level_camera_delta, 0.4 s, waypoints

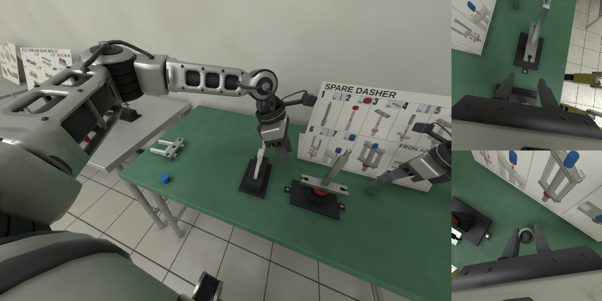R 489 367 279, -14 94 31, 92 0 39, 28. L 174 300 306, 47 86 -19, -37 0 -93, 48. Base. Head 24 43. Camera 456, 0 68 73, 100 0 0

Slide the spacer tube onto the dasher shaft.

R492459498500500500472 L500500500 B500500500 E499500
